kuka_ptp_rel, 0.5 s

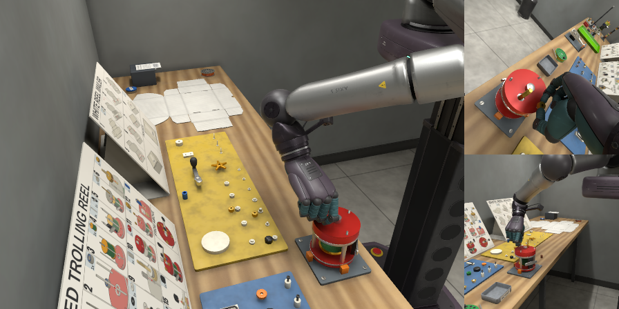R joints -69 103 -65 97 -53 -100 32, 392 241 107, -1 0 -100, -37 93 0, 3, tips 17 33 106, 18 59 108, 6 44 64, -10 42 57, -22 41 52. Torso joints 887. Base. Camera 629 773 614, -11 -84 -53, -99 15 -3

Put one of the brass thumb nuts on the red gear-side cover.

PTP_REL {A1 0.13, A2 0.22, A3 0.29, A4 -0.42, A5 0.18, A6 0.37, A7 -0.01}
GRIP(0.0)
